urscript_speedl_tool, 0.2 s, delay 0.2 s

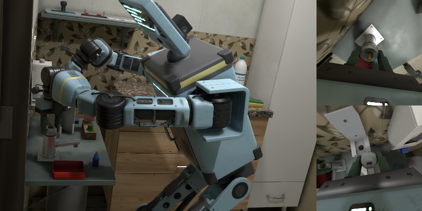R -369 458 1574, -59 79 -16, -26 0 97, 41. L -327 567 1335, 0 100 0, 66 0 75, 46. Base. Camera 1441, 4 30 95, 99 -14 0

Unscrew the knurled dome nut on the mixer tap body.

speedl(in_tool([0.000, 0.000, 0.000, 0.00, 0.00, 0.00]), a=5) # right
rq_move(183) # right
speedl(in_tool([0.000, 0.000, 0.000, 0.01, 0.02, 0.04]), a=5) # left
rq_move(113) # left
set_base([0.000, 0.000, 0.00])
